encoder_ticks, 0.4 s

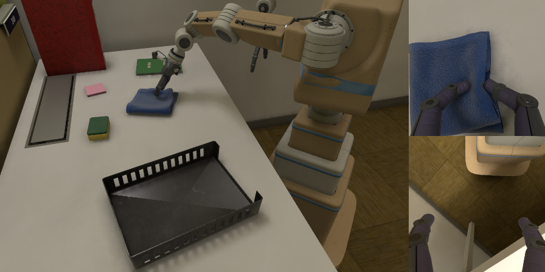R joints 99 20 -96 115 -84 3 95, 335 -155 73, 0 0 -100, 0 100 0, 126, tips 0 -74 146, 0 74 147. L joints 93 -14 -143 29 -59 16 -111, 611 206 29, 36 29 -88, 28 -94 -19, 20, tips 0 19 145, 0 -17 145. Torso joints 401. Camera -76 1031 672, 39 -67 -64, -86 -50 0
3170,2275,960,3353,1087,2083,3123,126,0,-74,146,0,74,147,3101,1893,424,2375,1373,2229,790,20,0,19,145,0,-17,145,401

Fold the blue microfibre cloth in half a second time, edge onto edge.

3171,2275,960,3353,1087,2083,3124,126,0,-74,146,0,74,147,3100,1898,440,2375,1366,2217,779,0,0,-7,134,0,19,128,401
